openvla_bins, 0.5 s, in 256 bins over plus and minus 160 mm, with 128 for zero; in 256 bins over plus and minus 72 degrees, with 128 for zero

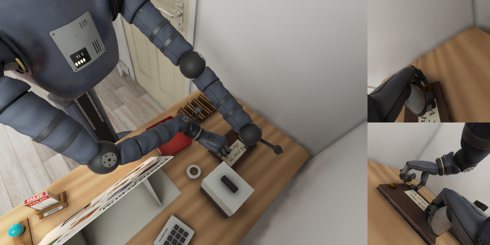R 170 123 798, 45 67 59, 79 2 -62, 0, tips 21 44 80, 17 51 125, 6 44 75, -10 40 66, -22 39 60. L 289 88 837, -3 57 82, -59 65 -47, 8, tips 17 -30 105, 18 -62 107, 6 -44 72, -10 -40 64, -21 -39 58. Base. Camera 743, 3 -57 -82

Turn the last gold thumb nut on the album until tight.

128 128 128 128 128 128 0 128 128 128 128 128 128 128 128 128 128 128 128 128 128 128 129 128 128 127 154 167 0 129 122 124 130 133 125 128 128 124 128 128 126 128 128 126 128 128 128
